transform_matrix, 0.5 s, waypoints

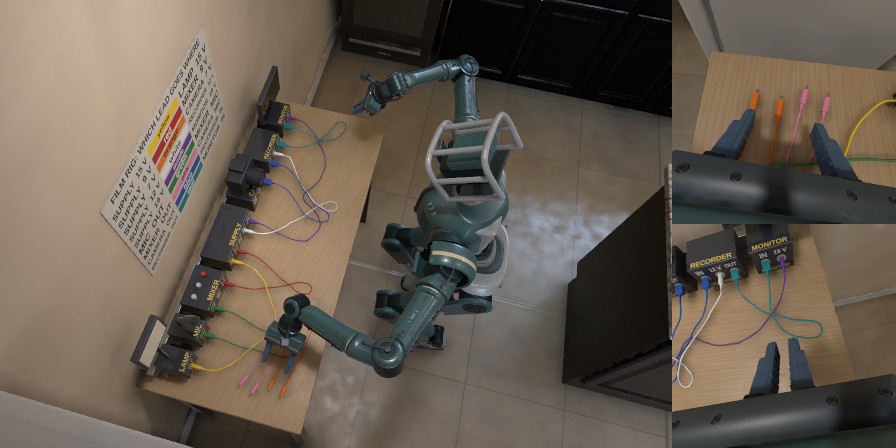R 442 -334 982, 61 0 -79, -1 -100 0, 12. L 463 571 862, 14 69 -71, 98 -18 2, 65. Base. Camera 232 851 2429, 10 -44 -89, -97 -25 2
right matrix: 0.792 -0.009 0.610 0.442 -0.008 -1.000 -0.004 -0.334 0.610 -0.002 -0.792 0.982; gripper: 0.012
left matrix: 0.119 0.983 0.141 0.463 0.697 -0.184 0.693 0.571 0.707 0.015 -0.707 0.862; gripper: 0.065
base: 0.000 0.000 0.000

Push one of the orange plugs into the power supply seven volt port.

right matrix: 0.793 -0.009 0.609 0.443 -0.008 -1.000 -0.005 -0.333 0.609 -0.001 -0.793 0.982
left matrix: 0.125 0.981 0.148 0.464 0.694 -0.193 0.694 0.572 0.709 0.016 -0.705 0.860
base: -0.007 0.000 0.000
